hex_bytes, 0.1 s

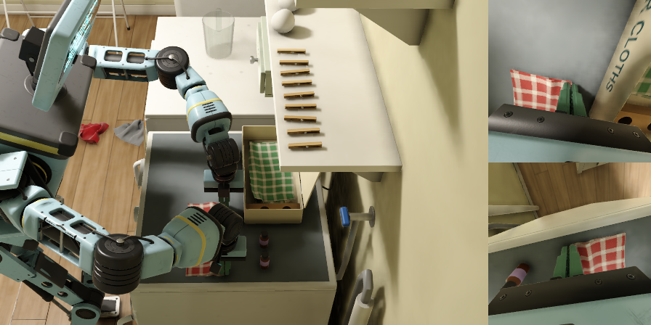R -26 1339 869, 1 100 0, -100 1 -1, 3. L -31 1340 1097, 1 100 0, 100 -1 1, 3. Base. Camera 1359, 1 73 69, 100 -2 0

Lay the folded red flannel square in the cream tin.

80382A74984B802802F287F67E27467C47EE801F24800800800
